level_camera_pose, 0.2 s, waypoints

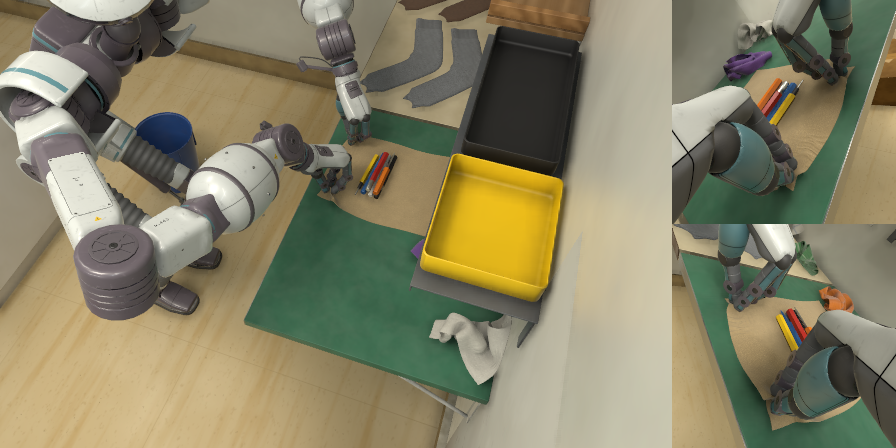R -25 1095 867, 4 100 2, 92 -5 39, 0, tips 21 43 156, 30 60 154, 6 60 155. L 33 1097 1024, 3 100 -5, -48 6 88, 0, tips 20 -52 153, 30 -62 155, 6 -58 153. Base. Camera 1918, -1 83 56, 100 1 0
R494774467504600502592495539000t500500500i500500500m500500500 L508774506503600495452506588000t500500500i500500500m500500500 B500500500

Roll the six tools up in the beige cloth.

R494774466505600502592495539000t502526491i499490496m501495497 L508775506503600495452506588000t505465483i498524488m501509494
